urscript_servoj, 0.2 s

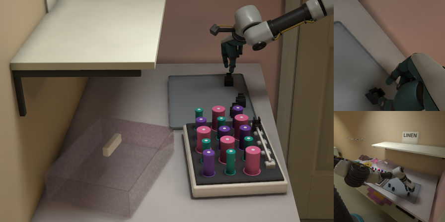R joints -11 56 57 24 -58 93, 210 -772 74, 0 0 -100, -20 -98 0, 14, tips 15 27 125, 15 68 126, 6 43 74, -10 40 66, -22 39 59. Torso joints 435. Base. Camera 1167 652 826, -40 -79 -47, -89 46 -3
servoj([-0.1833, 0.9821, 1.0034, 0.4107, -1.0100, 1.6234])
rq_move(219)
set_thumb([0.015, 0.027, 0.125])
set_index([0.015, 0.068, 0.126])
set_middle([0.006, 0.043, 0.074])
set_ring([-0.010, 0.040, 0.066])
set_little([-0.022, 0.039, 0.059])
set_torso([0.435])
set_base([0.000, 0.000, 0.0000])

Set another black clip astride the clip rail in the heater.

servoj([-0.1345, 0.9433, 0.9409, 0.3714, -0.9819, 1.5953])
set_thumb([0.015, 0.026, 0.124])
set_index([0.015, 0.068, 0.125])
set_middle([0.006, 0.044, 0.074])
set_ring([-0.010, 0.041, 0.065])
set_little([-0.021, 0.039, 0.059])
set_base([0.000, 0.000, 0.0001])
